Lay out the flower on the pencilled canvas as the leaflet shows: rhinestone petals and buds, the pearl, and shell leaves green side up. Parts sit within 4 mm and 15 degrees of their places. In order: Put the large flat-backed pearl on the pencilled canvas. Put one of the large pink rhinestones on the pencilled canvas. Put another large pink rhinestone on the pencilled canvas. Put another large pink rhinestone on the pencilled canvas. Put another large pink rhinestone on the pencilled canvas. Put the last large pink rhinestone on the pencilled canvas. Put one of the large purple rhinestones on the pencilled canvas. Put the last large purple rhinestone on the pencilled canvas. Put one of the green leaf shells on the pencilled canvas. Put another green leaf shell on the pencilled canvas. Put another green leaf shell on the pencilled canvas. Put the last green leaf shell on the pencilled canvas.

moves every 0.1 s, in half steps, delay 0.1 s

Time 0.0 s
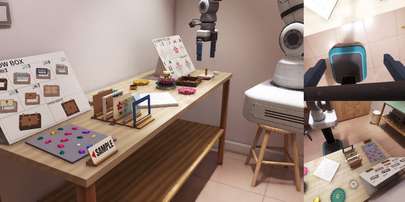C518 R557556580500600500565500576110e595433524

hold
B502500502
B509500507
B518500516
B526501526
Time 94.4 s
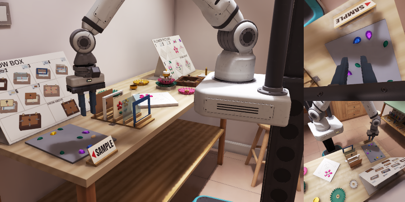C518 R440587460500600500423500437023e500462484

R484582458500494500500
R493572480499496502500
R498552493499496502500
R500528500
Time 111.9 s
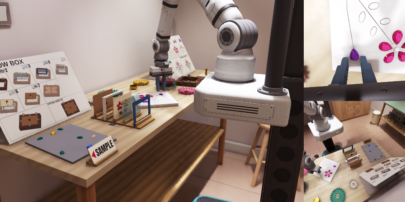C518 R505599609500600501406500465016e530455574

R473408447
R459426424
R453450407498498499500
R447476397
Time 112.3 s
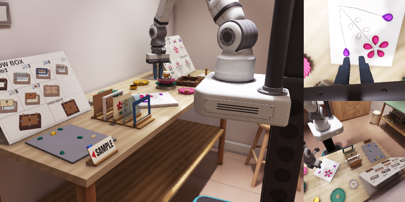C518 R499582598500600501406500465016e531444559

R445490396
R445498393
R445500393499498502500
R443500392
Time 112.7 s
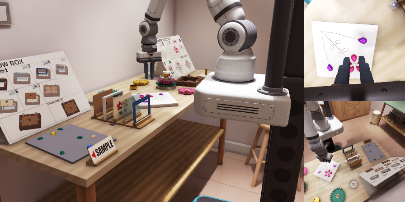C518 R488580577501600500407501464016e525442547

R444500395
R443500392
R443500392
R443502392500498500500
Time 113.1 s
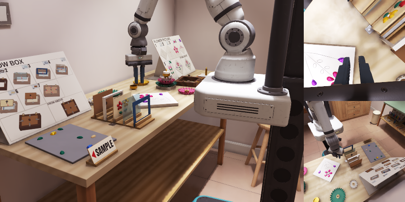C518 R475580553500600500407500463016e520442535

R444502395
R442502394
R442500394
R443500392497498500500
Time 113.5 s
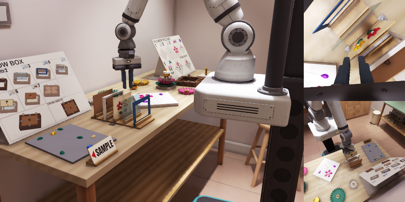C518 R465580534500600501407501463016e514443523

R445500393
R445502393
R442500394
R442500394
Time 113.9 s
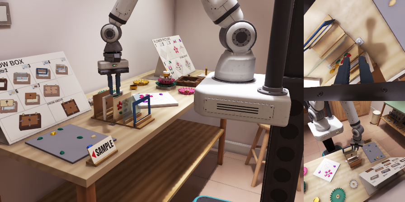C518 R454580513500600500408500462016e508447512

R442500394499498502500
R445502393
R445500393
R445500393
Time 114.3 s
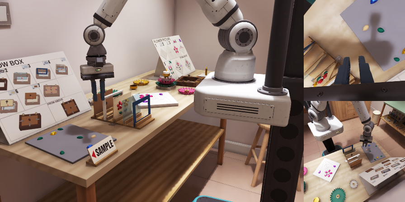C518 R443580492500600500408500461016e503453501

R445502393500498500500
R445506393
R444514395
R448534403
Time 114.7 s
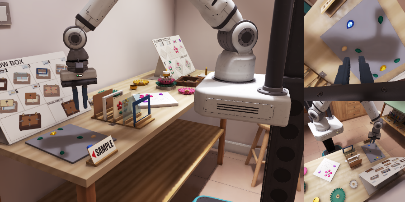C518 R431581471500600501408501460016e497463490

R453556412
R467576435499498502500
R478584459
R490574480
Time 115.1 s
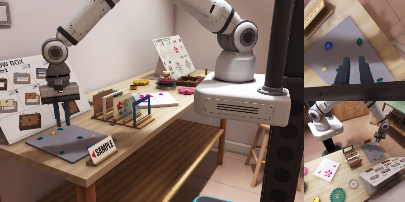C518 R423595454500600501409500459016e490478481

R496556492
R498530499
hold
hold
